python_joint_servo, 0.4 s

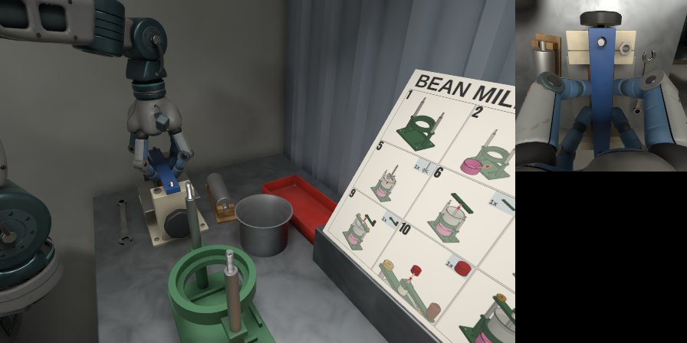R joints 16 -41 -5 113 0 72 -106, 489 77 127, 0 0 -100, -65 76 0, 39, tips 0 -28 155, 31 0 155, 0 30 155, -28 0 155. Torso joints 518. Base. Camera 366 -527 431, 45 75 -48, 85 -52 -2
arm.servo_j([0.281, -0.707, -0.086, 1.976, -0.002, 1.255, -1.848])
arm.gripper.move(0.039)
arm.move_thumb(0.000, -0.028, 0.155)
arm.move_index(0.031, 0.000, 0.155)
arm.move_middle(0.000, 0.030, 0.155)
arm.move_ring(-0.028, 0.000, 0.155)
torso.move(0.518)
base.move(0.000, 0.000, 0.000)

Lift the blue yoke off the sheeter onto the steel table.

arm.servo_j([0.278, -0.704, -0.093, 1.953, -0.001, 1.285, -1.848])
arm.gripper.move(0.024)
arm.move_thumb(0.000, -0.013, 0.148)
arm.move_index(0.008, 0.000, 0.145)
arm.move_middle(0.000, 0.007, 0.144)
arm.move_ring(-0.007, 0.000, 0.145)
